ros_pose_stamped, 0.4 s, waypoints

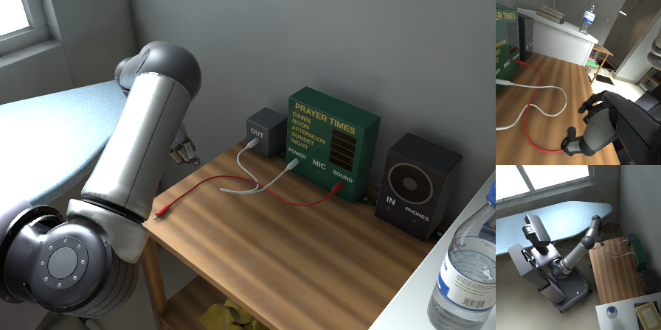R 486 -97 864, 27 -36 -89, -79 -61 0, 17, tips 14 18 90, 14 60 91, 5 36 62, -8 34 55. Base. Camera -206 -471 1473, 73 28 -63, 34 -94 -1
pose: {position: {x: 0.4856, y: -0.0973, z: 0.8643}, orientation: {x: 0.873, y: -0.429, z: 0.207, w: 0.104}}
gripper: {position: 0.0175}
thumb: {thumb_x: 0.0140, thumb_y: 0.0182, thumb_z: 0.0904}
index: {index_x: 0.0138, index_y: 0.0605, index_z: 0.0913}
middle: {middle_x: 0.0052, middle_y: 0.0361, middle_z: 0.0621}
ring: {ring_x: -0.0084, ring_y: 0.0340, ring_z: 0.0552}
base: {forward: 0.0000, left: 0.0000, turn_left: 0.000}

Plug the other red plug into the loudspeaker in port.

pose: {position: {x: 0.4486, y: -0.0777, z: 0.8515}, orientation: {x: 0.763, y: -0.608, z: 0.172, w: 0.134}}
thumb: {thumb_x: 0.0131, thumb_y: 0.0179, thumb_z: 0.0904}
index: {index_x: 0.0137, index_y: 0.0604, index_z: 0.0913}
middle: {middle_x: 0.0052, middle_y: 0.0361, middle_z: 0.0622}
ring: {ring_x: -0.0085, ring_y: 0.0340, ring_z: 0.0553}
